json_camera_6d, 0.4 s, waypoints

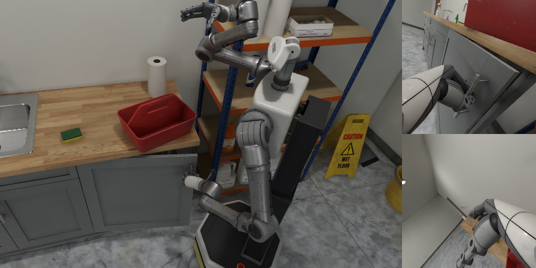R -19 -440 1166, -62 61 -49, -78 -51 36, 104, tips 9 -10 133, 25 112 135, 7 113 135, -11 113 131. L -56 218 1680, -6 -17 98, 100 7 7, 0, tips 18 -46 133, 23 -55 135, 6 -58 135, -12 -62 131. Camera 1541, 9 -73 -68
{"right": {"position": [-0.019, -0.440, 1.166], "rotation": [0.031, -0.602, -0.798, -0.781, -0.512, 0.356], "gripper": 0.104, "thumb": [0.009, -0.010, 0.133], "index": [0.025, 0.112, 0.135], "middle": [0.007, 0.113, 0.135], "ring": [-0.011, 0.113, 0.131]}, "left": {"position": [-0.056, 0.218, 1.680], "rotation": [0.080, -0.983, -0.167, 0.995, 0.069, 0.069], "gripper": 0.000, "thumb": [0.018, -0.046, 0.133], "index": [0.023, -0.055, 0.135], "middle": [0.006, -0.058, 0.135], "ring": [-0.012, -0.062, 0.131]}}

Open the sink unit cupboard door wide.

{"right": {"position": [-0.018, -0.440, 1.165], "rotation": [0.032, -0.602, -0.798, -0.781, -0.513, 0.356], "gripper": 0.104, "thumb": [0.009, -0.010, 0.133], "index": [0.025, 0.112, 0.135], "middle": [0.007, 0.113, 0.135], "ring": [-0.011, 0.113, 0.131]}, "left": {"position": [-0.057, 0.278, 1.616], "rotation": [0.055, -0.984, -0.171, 0.995, 0.039, 0.094], "gripper": 0.000, "thumb": [0.022, -0.078, 0.116], "index": [0.021, -0.036, 0.126], "middle": [0.006, -0.049, 0.130], "ring": [-0.012, -0.056, 0.129]}}
